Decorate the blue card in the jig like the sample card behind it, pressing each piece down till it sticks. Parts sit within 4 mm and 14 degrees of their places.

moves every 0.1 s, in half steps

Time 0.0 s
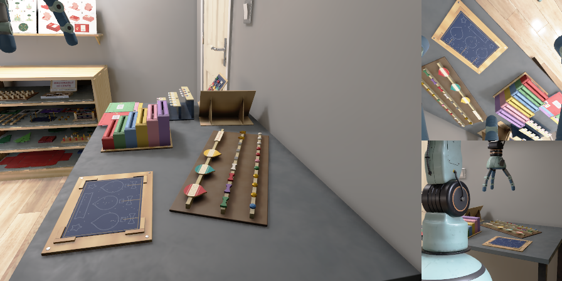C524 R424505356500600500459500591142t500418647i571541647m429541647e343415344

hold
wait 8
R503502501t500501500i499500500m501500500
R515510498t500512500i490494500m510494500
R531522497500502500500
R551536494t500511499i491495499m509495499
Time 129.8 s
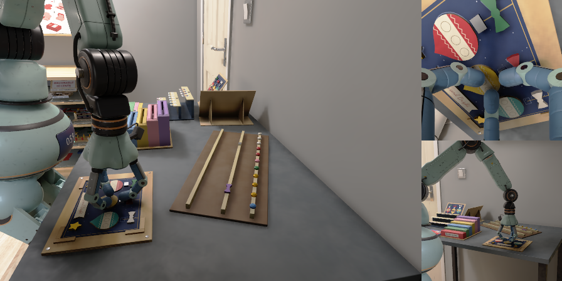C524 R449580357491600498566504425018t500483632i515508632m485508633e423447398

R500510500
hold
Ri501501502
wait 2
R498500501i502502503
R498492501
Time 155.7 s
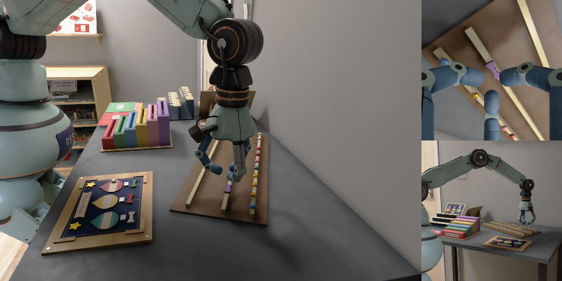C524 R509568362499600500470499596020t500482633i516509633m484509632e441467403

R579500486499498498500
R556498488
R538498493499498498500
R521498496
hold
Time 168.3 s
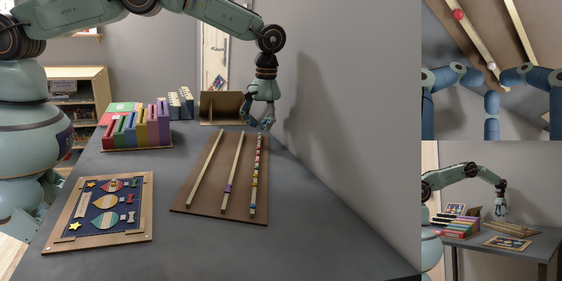C524 R537569434500600500469500595020t500482633i515509633m485509632e454481438

R501542502
R501536502
R500528500
R502518499
R500512500
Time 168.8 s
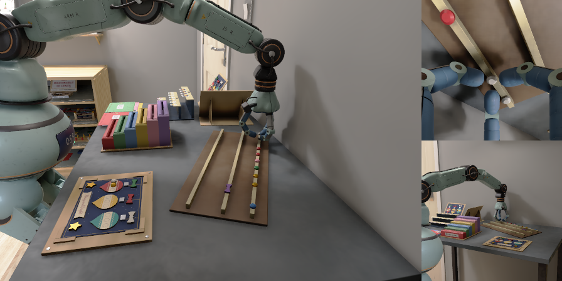C524 R537578434499600500469500595020t500482633i515509633m485509632e456486438

R500508500
R500506500
hold
hold
Rt500502500i499499500m501499500
Rt500506500i496497500m504498500
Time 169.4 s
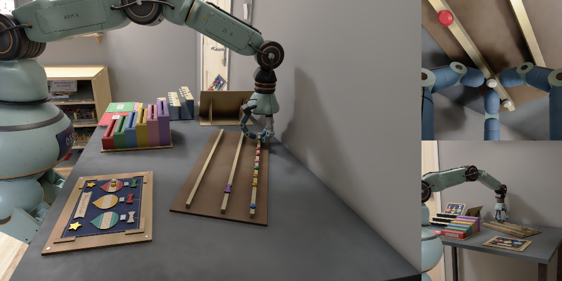C524 R537579434500600500469500595019t500483633i515509633m485509632e456487438

R501500502
Rt500505500i496498500m504498500
Rt500504500i495498500m504497500
Rt500499500i495498500m504497500
Ri500500499m504497500
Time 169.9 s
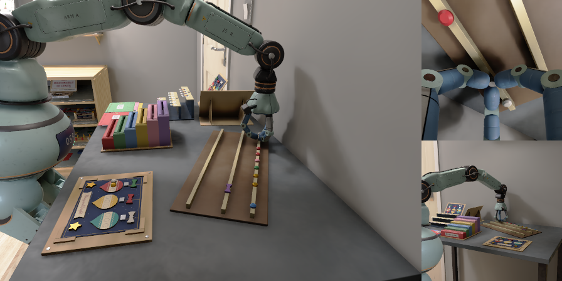C524 R537578434500600500469500595008t500488633i510506634m490506633e456487438

Rt500502499i498498498m502499499
R502502499t500505498i495497496m504498496
Rt500505498m504498496
hold
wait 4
R500498500
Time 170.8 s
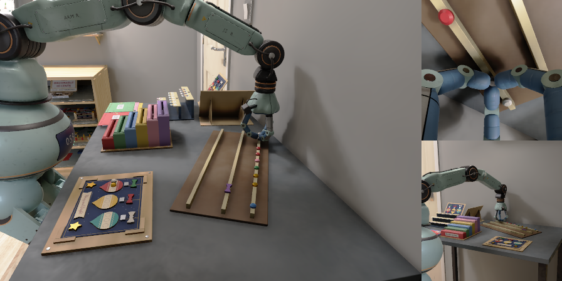C524 R537578434500600500469500595006t500489632i510506633m491505632e456487438

R500492500
R500480500i494496496
R499472498t500504497m505497497
R487464491
R473458479i494497496
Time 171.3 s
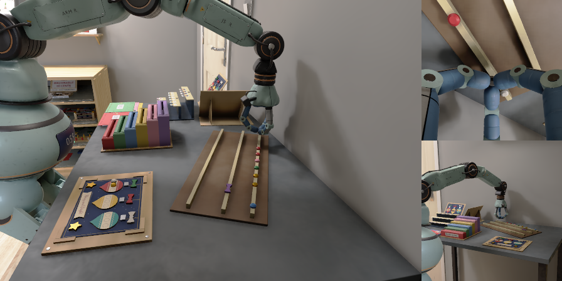C524 R536572433500600500469500595006t500489633i510506632m490506633e455482438

R454454465500502500500
R438456454
R428466446500504500500
R423478442t500505496i493496495m506496495
R420488439t500506496i492496494m507496495
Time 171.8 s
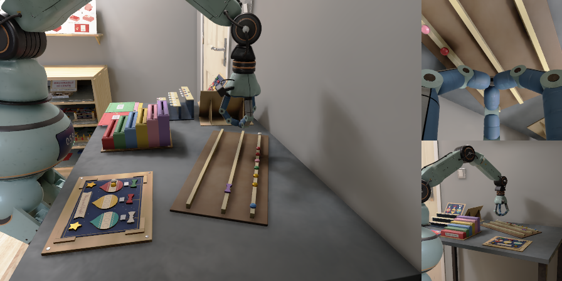C524 R517563419501600500471500596006t500489633i509506632m490506633e444459433

R417494439501502502500t500505496i493497495m506496495
R417500439501504502500t500506496i492496494m507496495
R419504438498504501500
R419504438t500504497i494497496m505497496
R417504439499502503500t500505496i493497495m506497495
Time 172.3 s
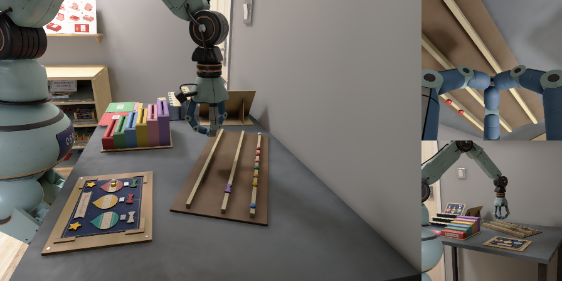C524 R494563403501600500474500597006t500489633i509506632m490506633e433445426

R417504439499504503500t500504497i494497496m505497496
R420506439t500505497m506497496
R420506439500502500500t500504497
R419506438500504500500
R419508438
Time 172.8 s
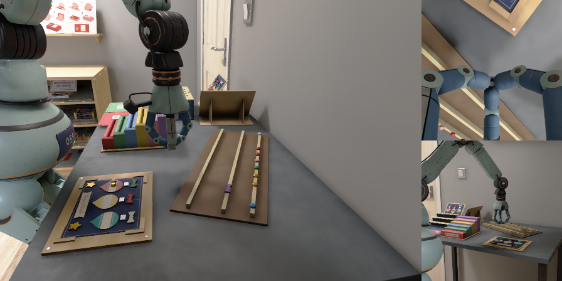C524 R472565386501600500477500597006t500489632i509506632m490506633e424438419

R417512439499502503500
R418514440499502503500
R420516439498504501500t500505497i493497495
R427520444t500504497i494497496m505497497
R438520454500502500500
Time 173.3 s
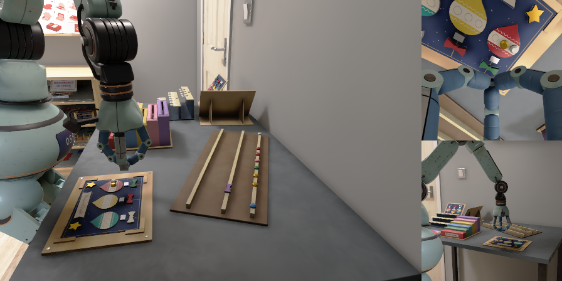C524 R451569371500600500479500598006t500489632i509506632m490506633e417436410

R455518467
R470512479498502501500m506497496
R484506489
hold
hold
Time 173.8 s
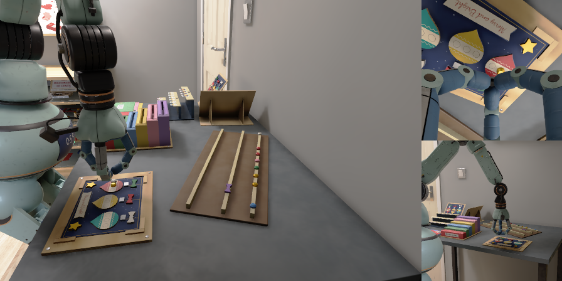C524 R445571367500600499481501598006t500490632i509507632m490506633e416437406

hold
R501518502
R501534502
R500536500
R500530500
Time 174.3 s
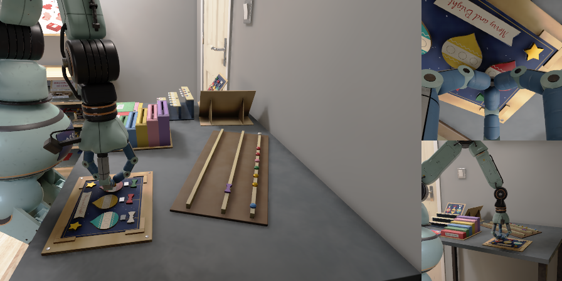C524 R445577367500600499480501598006t500490632i509507632m490506633e419440404

R500520500
R500514500
R500512500
R500510500
Ri494496495m507497495
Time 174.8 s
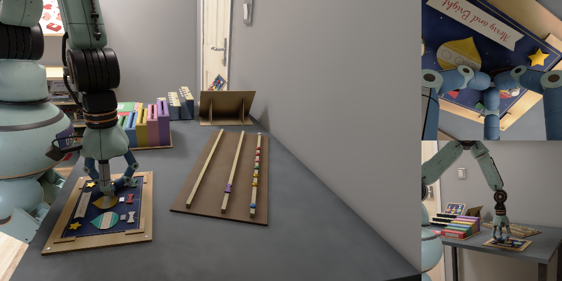C524 R445580367500600499481501598006t500489632i509506632m490506632e420442402

Rt500505497i493496495m507497496
Ri492496494m508496495
Rm507496496
Rt500504498i494497496m506497497
Rt500501499i498499499m502499499
R500504500t500499500i501500500m499501500
Rt500496500i503502500m497502500
Rt500494500i505503500m495503500
R500500500t500493501i506503501m494503501
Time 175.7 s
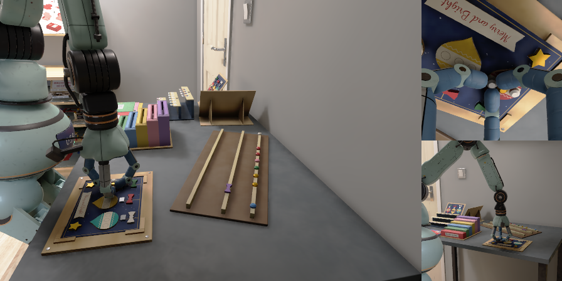C524 R445581367500600499481501598014t500485632i512508631m487508631e421443402

R500496500t500496501
R500492500
R500488500i501500500m499500500
R500480500m501500500
R501472502m501500500
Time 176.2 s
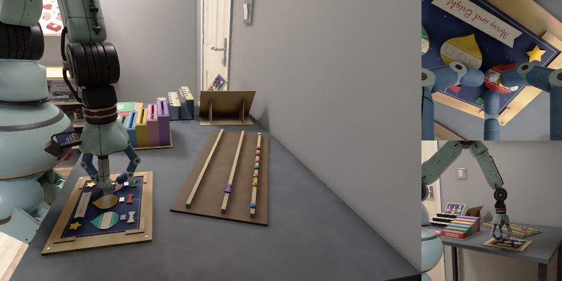C524 R445577367500600499481501598020t500482633i516509632m484509632e419441403

R514462508
R533454515500498500500
R554450525500496500500
R571450534
R583462538501496502500
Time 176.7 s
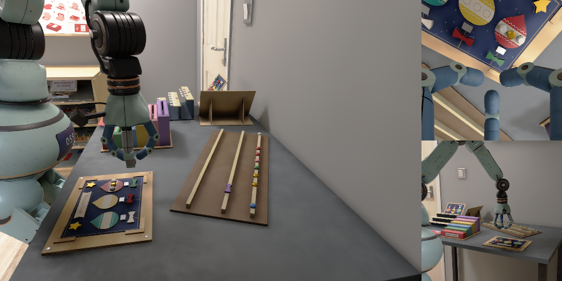C524 R458565373500600499479501598020t500482633i516509632m485509632e418436411

R590480543
R596494544502496499500
R597502546501496497500
R594506545502496499500
R594506545502496499500
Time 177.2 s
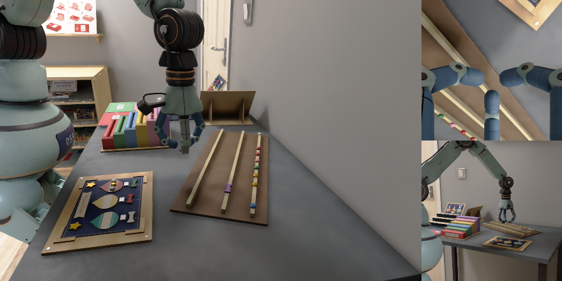C524 R484564385499600500475500597020t500482633i516509632m485509632e428442417

R596508544
R596508544499496498500
R594508545
R591508544502496499500
R594510545502496499500
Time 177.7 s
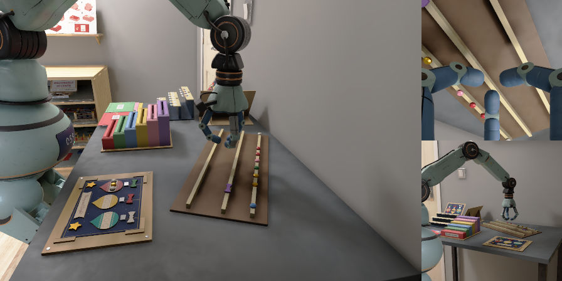C524 R510566397499600500471500596020t500482633i516509632m485509632e440456421

R593510543501496497500
R584508540
R571506534499498498500
R553504524500498500500
R537504517
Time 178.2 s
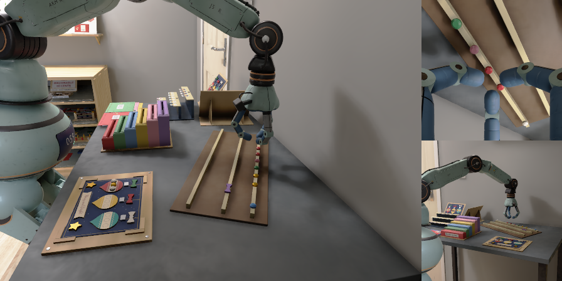C524 R529567406499600500469500595020t500482633i516509632m485509632e450473424

R519502507
hold
hold
R500500500
R501504502
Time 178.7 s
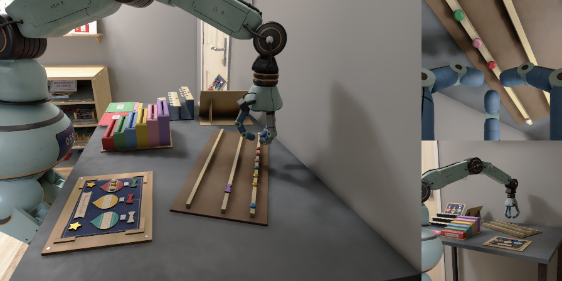C524 R531568406500600500469500595020t500482633i516509632m485509632e452476425

R501520502
R501538502500498500500
R501542502
R501534502
R500524500
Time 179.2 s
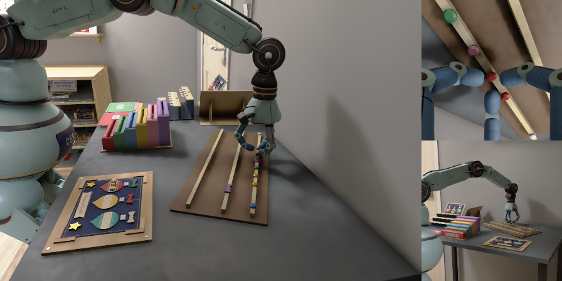C524 R531576407499600500468500595020t500482633i516509632m485509632e453481425

R500514500
R500510500
R500508500
R500506500
hold
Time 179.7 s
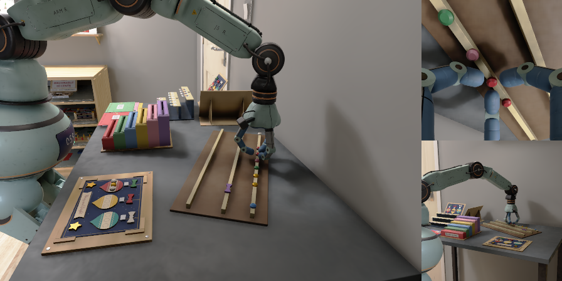C524 R531579407500600500468500595020t500482633i516509632m485509632e454482424

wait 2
Rt500505500i496498500m504497500
hold
Rt500505500i496497500m504497500
Rt500504500i496497500m504498500
Rt500504500i496497500m504498500
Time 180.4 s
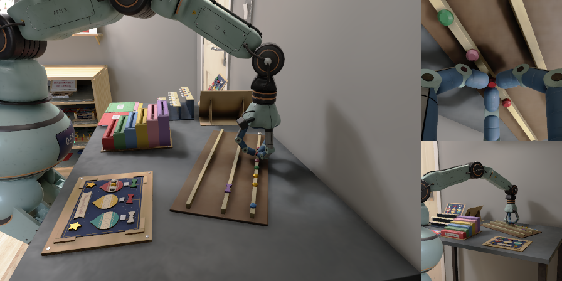C524 R531579407500600500468500595011t500487633i512507632m488506633e454482424

Rt500504500i496498500m504498500
Rt500501499i499499499m502499499
Rt500503497i496498496m505497496
Ri495497496
Ri496498497
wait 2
R500496500
